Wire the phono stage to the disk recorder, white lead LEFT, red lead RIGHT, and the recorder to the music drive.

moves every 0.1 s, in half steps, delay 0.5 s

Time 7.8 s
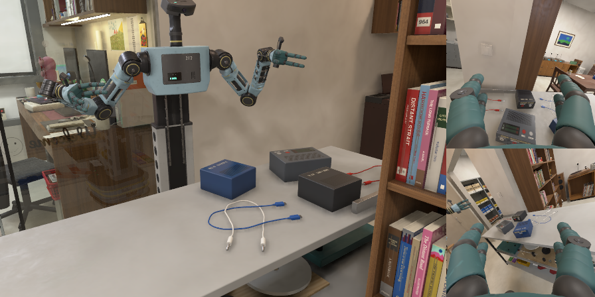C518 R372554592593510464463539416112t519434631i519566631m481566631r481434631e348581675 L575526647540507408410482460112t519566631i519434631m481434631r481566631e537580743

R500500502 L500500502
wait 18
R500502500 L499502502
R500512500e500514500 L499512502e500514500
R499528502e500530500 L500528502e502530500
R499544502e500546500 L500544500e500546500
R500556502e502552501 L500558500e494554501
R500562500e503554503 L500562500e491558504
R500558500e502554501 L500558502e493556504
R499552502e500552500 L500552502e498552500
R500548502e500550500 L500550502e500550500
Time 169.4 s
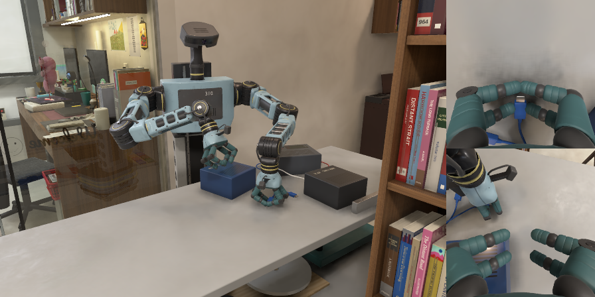C518 R500608530534585461431495428026t519479609i519521609m481521609r481479609e409584562 L537644526500600500409500542000t519506607i519494607m481485608r481514608e562579598

Lt500500499i500502499m500504498r500496498
Lt500507502i500494501m500498500r500502500
Lt500516503i500484503m500492502r500509502
Lt500518503i500482503m500490502r500511502
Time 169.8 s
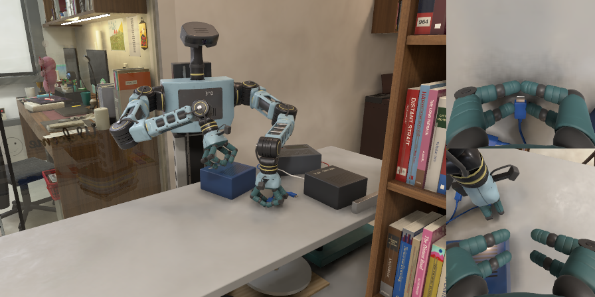C518 R500608530534585461431495428026t519479609i519521609m481521609r481479609e409584562 L537644525500600500409500542000t519507608i519492608m481484608r481515609e561579598

Lt500514501m500491501r500510501
Lt500510501i500490501m500495501
Lt500506500i500493500
Li500494500
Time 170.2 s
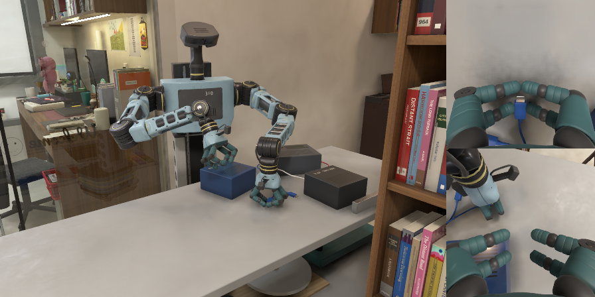C518 R500608530534585461431495428026t519479609i519521609m481521609r481479609e409584562 L537643525500600500409500542009t519513609i519488609m481482609r481517609e561579598

Lr500501500
hold
Lm500498500
hold
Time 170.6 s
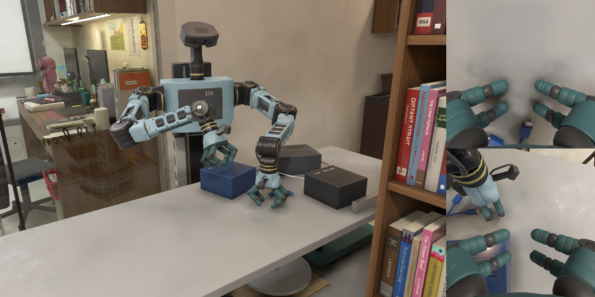C518 R500608530534585461431495428026t519479609i519521609m481521609r481479609e409584562 L537643525500600500409500542035t519526610i519475610m481475610r481526610e561579598

Lm500498501
hold
L501492506t500500499i500501499m500502499r500498499
L505474511500502500500t500496498i500506497m500506497r500494497
L514466534500508500500t500494497i500509496m500509496r500491496
L526472566500518500500t500493497i500510495m500509495r500491495
L537488592500524500500t500501501i500498501m500498501r500502501
L544498605502528500500r500505503
L540506595502524500500t500503502
L530512573502518501500
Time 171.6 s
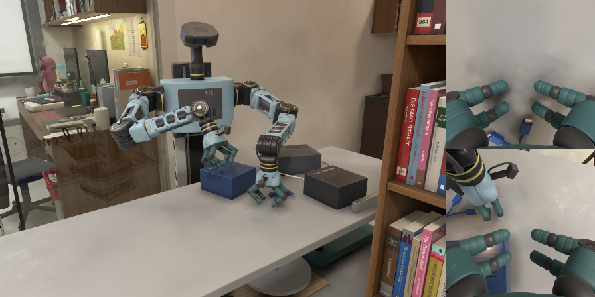C518 R500608530535585461431495428026t519479609i519521609m481521609r481479609e409584562 L538640527500600500410500543028t519522608i519479608m481479608r481521608e564577599

L518520547502512501500
L508528523
L502526510
hold
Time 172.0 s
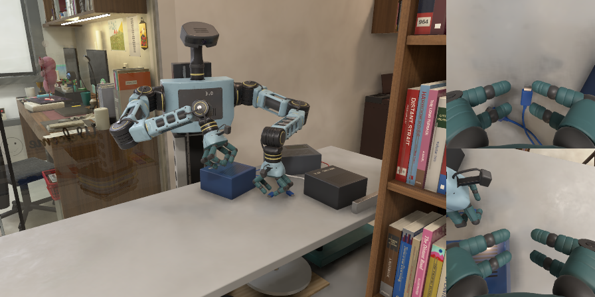C518 R500608530535585461431495428026t519479609i519521609m481521609r481479609e409584562 L544639541500600499416501555028t519523609i519479608m481479608r481521608e576577608

hold
hold
hold
Lt500495500i500505500m500504500r500495500
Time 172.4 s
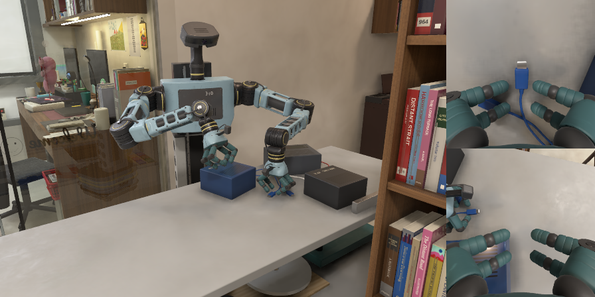C518 R500608530534585461431495428026t519479609i519521609m481521609r481479609e409584562 L547643549500600500420500560030t519523609i519477609m481477609r481523609e583578616

hold
Lt500495500m500504500
Lt500495500i500504500m500504500r500495500
L499502502t500495501i500504501m500504501r500496501
Lt500495501i500504501m500504501r500496501
Lt500501500i500499500m500504500r500495500
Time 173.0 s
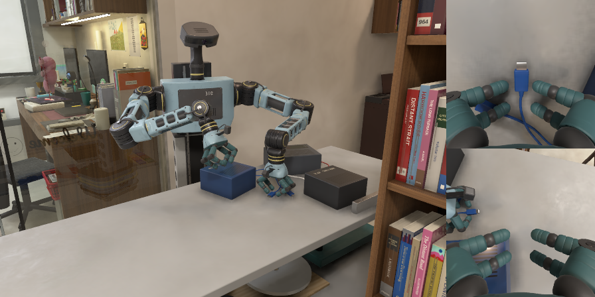C518 R500608530534585461431495428026t519479609i519521609m481521609r481479609e409584562 L547643549500600500420500560026t519520609i519479609m481479609r481521609e583578616

Li500499500m500505500r500495500
Lm500505500r500495500
Lm500505500r500495500
Lm500504500r500495500
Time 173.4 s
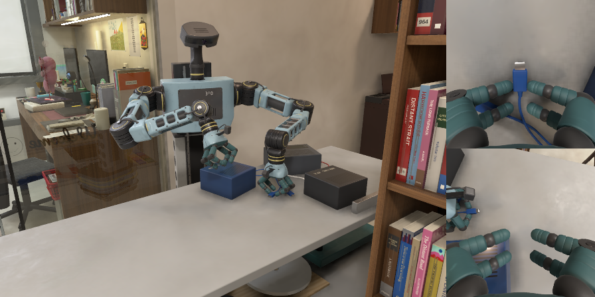C518 R500608530534585461431495428026t519479609i519521609m481521609r481479609e409584562 L547644549500600500420500560016t519515609i519483609m481483608r481516609e583578616

Lm500504500r500495500
Lm500504501r500495501
Lm500505500r500495500
Lr500495500
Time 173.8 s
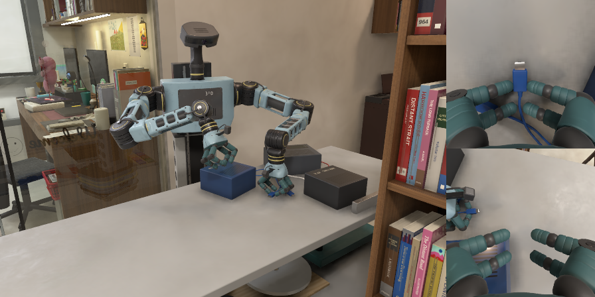C518 R500608530534585461431495428026t519479609i519521609m481521609r481479609e409584562 L547644549500600500420500560017t519516609i519483609m481488609r481511609e583579616

Lt500492495i500513492m500512490r500489490
Lt500485487i500523480m500521477r500480477
Lt500481481i500527470m500526466r500475465
L498492500t500482483i500525472m500525468r500476467
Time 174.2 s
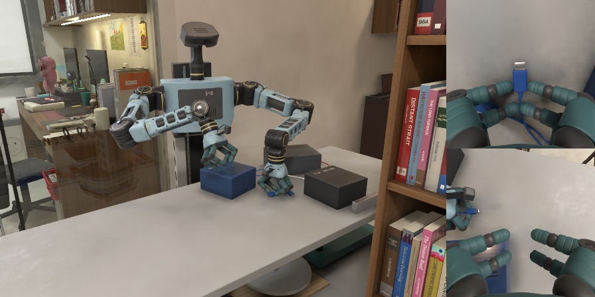C518 R500608530534585461431495428026t519479609i519521609m481521609r481479609e409584562 L547644549500600500420500560017t519516609i519483609m481491609r481506609e583578616

L499472502t500483485m500524470r500476469
L499444502
L499418502
L498398500
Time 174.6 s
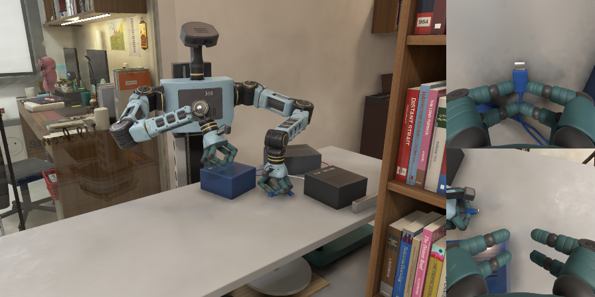C518 R500608530534585461431495428026t519479609i519521609m481521609r481479609e409584562 L547644549500600500420500560011t519513607i519486607m481493608r481504608e582579616

L500384500
L493380504500496500500
L482384511498488500500
L464404521497478503500
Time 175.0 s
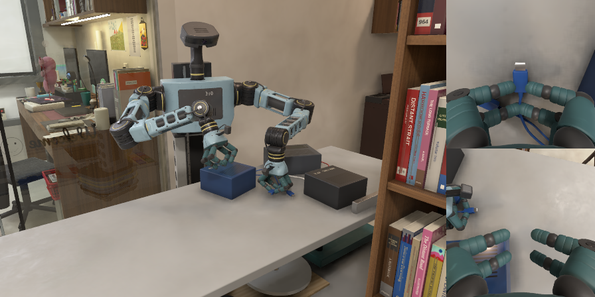C518 R500608530534585461431495428026t519479609i519521609m481521609r481479609e409584562 L547640549500600500420500560011t519513606i519486607m481494608r481504608e583577616

L448438531495468505500
L435472536495460505500
L429492540496456507500
L429502540496454507500
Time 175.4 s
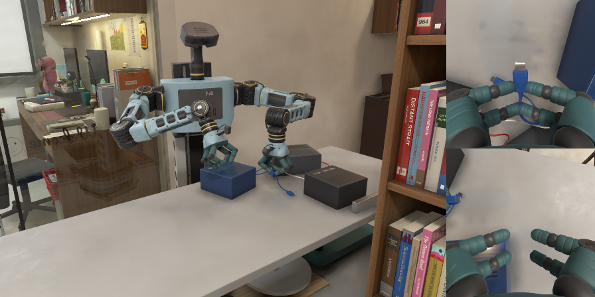C518 R500608530534585461431495428026t519479609i519521609m481521609r481479609e409584562 L546618549499600499419500559011t519513606i519486607m481494608r481504608e584569616

L429504540496454509500
L429504540494454510500
L429504540495454512500
L429504540497454511500
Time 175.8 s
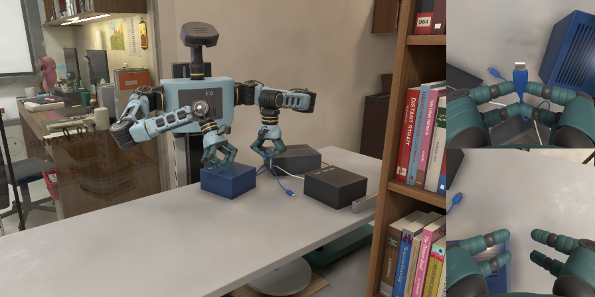C518 R500608530534585461431495428026t519479609i519521609m481521609r481479609e409584562 L537608554498600495409500542011t519513606i519486607m481494608r481504608e585567616

L429504540497456511500
L429504540497456513500
L429504540497456513500
L429504540497454513500
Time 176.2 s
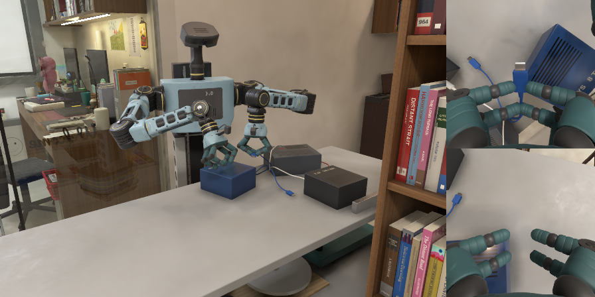C518 R500608530534585461431495428026t519479609i519521609m481521609r481479609e409584562 L525609560495599491401496515011t519513606i519486607m481494608r481504608e584568615

L429504540497454513500
R505500505502498500500 L429504540497456515500
R519500510506496499500 L429504540499456515500e468508471
R542500519510494498500 L429504540499456515500e463506468
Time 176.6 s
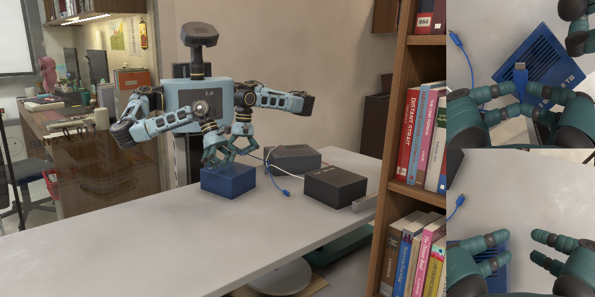C518 R500608530534585461431495428026t519479609i519521609m481521609r481479609e409584562 L514610566491599487401490492011t519513606i519486607m481494608r481504608e582570613

R562500528516490496500 L429504540500456516500
R580502534519486495500 L433504539500458516500
R592502539523484494500 L437504538500460516500
R592502539523484494500 L446502534501466512500
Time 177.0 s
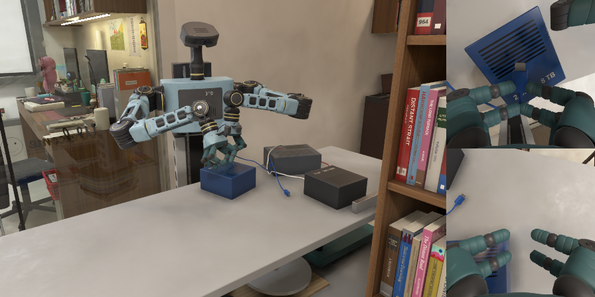C518 R500608530535585461431495428026t519479609i519521609m481521609r481479609e409584562 L502611572488598482408482466011t519513606i519486607m481494608r481504608e578572609

R585502537521486493500 L461502524500476510500
R569500531517488494500 L473500515499484506500
R551500523511492495500 L482500511499488506500
R530500513507494496500 L486500510
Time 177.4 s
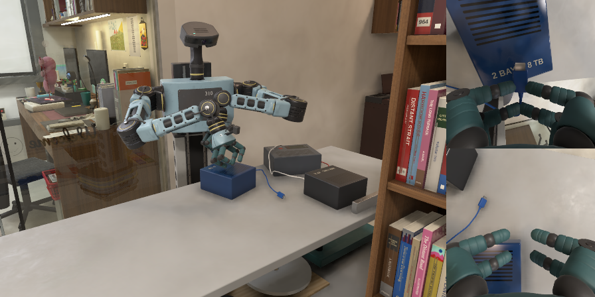C518 R510609534538588470435502424026t519479609i519521609m481521609r481479609e417584562 L489611579485596477422474443011t519513606i519486607m481494608r481504608e571573603

R512500507
hold
hold
hold
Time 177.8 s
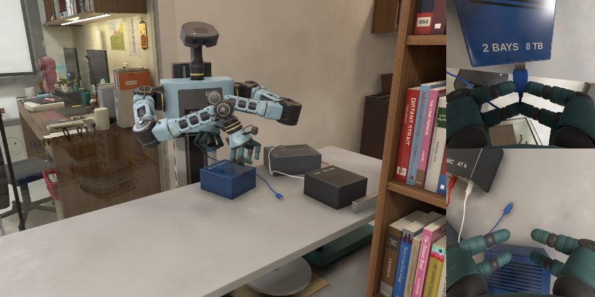C518 R527609541542590487443516419026t519479609i519521609m481521609r481479609e433583564 L481612583482595474435469430011t519513606i519486607m481494608r481504608e565575599

R496516501 L495512503505500495500
R492536502e488512501 L489526507510502489500
R488552503 L482546509519504483500
R486556503 L480562509522504480500
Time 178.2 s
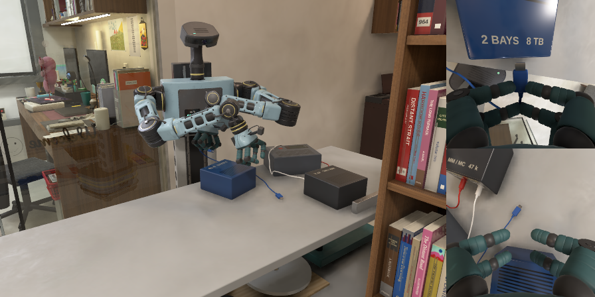C518 R529610543544589490445518419026t519479609i519521609m481521609r481479609e434583564 L480612584482595474438468429011t519513606i519486607m481494608r481504608e564575598

R489550505 L483572508524502480500
R493542504498500500500 L491574504522502482500
R495536505 L498572500521500485500
R497530505 L501566498518500488500
